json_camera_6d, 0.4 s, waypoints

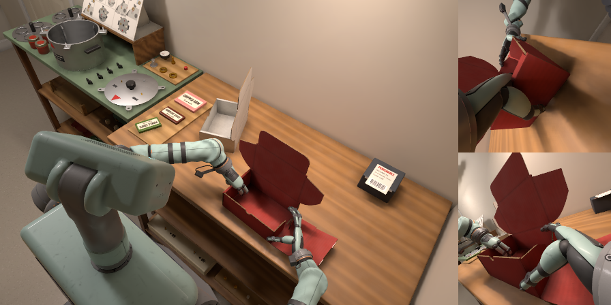R 150 235 1066, -77 -29 56, 57 -70 42, 81, tips 1 -6 103, 21 110 90, 13 117 86. L 32 139 1202, 17 52 84, -75 -48 45, 9, tips 13 -28 104, 17 -48 103, 4 -51 104. Base. Camera 1005, 4 -67 -75
{"right": {"position": [0.150, 0.235, 1.066], "rotation": [-0.275, -0.650, -0.708, 0.571, -0.703, 0.424], "gripper": 0.081, "thumb": [0.001, -0.006, 0.103], "index": [0.021, 0.110, 0.090], "middle": [0.013, 0.117, 0.086]}, "left": {"position": [0.032, 0.139, 1.202], "rotation": [-0.639, 0.706, -0.305, -0.750, -0.484, 0.451], "gripper": 0.009, "thumb": [0.013, -0.028, 0.104], "index": [0.017, -0.048, 0.103], "middle": [0.004, -0.051, 0.104]}, "base": [0.000, 0.000, 0.000]}

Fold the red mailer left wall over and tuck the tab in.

{"right": {"position": [0.151, 0.236, 1.068], "rotation": [-0.262, -0.661, -0.703, 0.574, -0.692, 0.437], "gripper": 0.081, "thumb": [0.001, -0.005, 0.103], "index": [0.017, 0.111, 0.090], "middle": [0.010, 0.116, 0.088]}, "left": {"position": [0.031, 0.151, 1.214], "rotation": [-0.641, 0.709, -0.294, -0.745, -0.485, 0.458], "gripper": 0.000, "thumb": [0.014, -0.037, 0.101], "index": [0.017, -0.048, 0.104], "middle": [0.003, -0.051, 0.104]}, "base": [0.000, 0.000, 0.000]}
